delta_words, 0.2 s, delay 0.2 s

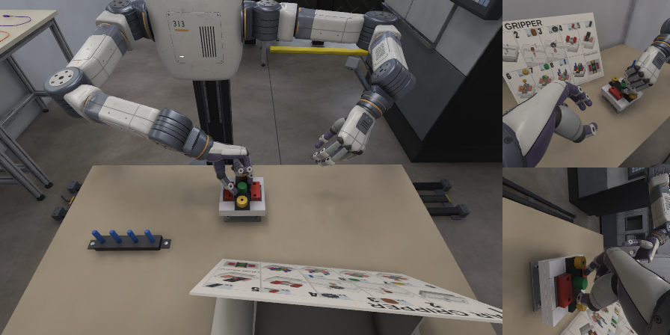R -17 511 403, 38 82 -44, 75 0 66, 21, tips 15 21 124, 15 72 125, 7 44 68, -10 41 61, -21 39 55. L 173 441 455, -56 82 14, 24 0 97, 32, tips 15 -23 124, 24 -71 125, 6 -71 125, -10 -40 66, -21 -39 59. Camera 607, 1 74 67, 100 -1 0

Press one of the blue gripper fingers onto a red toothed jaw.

R up 11 away 1 tipnear 1 tipright 1 close 10t501508499i501492499m500500506r500499505l501500505 L right 0 close 1t500500500i500499500m500500500l500500500
